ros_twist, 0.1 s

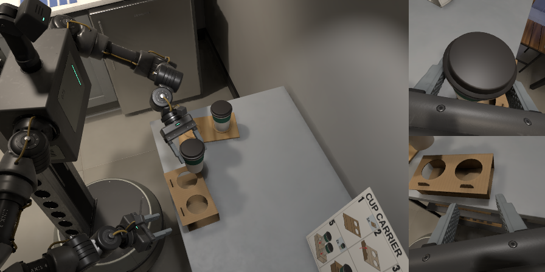R 402 -375 928, 65 49 -58, 60 -80 0, 55. L 508 -157 989, 45 -72 -53, -85 -53 0, 76. Camera 594 -930 2081, -3 61 -79, 100 -3 -7

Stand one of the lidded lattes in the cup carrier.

right_twist: {linear: {x: 0.000, y: 0.000, z: 0.000}, angular: {x: 0.00, y: 0.00, z: 0.00}}
right_gripper: {position: 0.055}
left_twist: {linear: {x: 0.007, y: -0.217, z: -0.017}, angular: {x: -0.06, y: -0.01, z: 0.05}}
left_gripper: {position: 0.072}
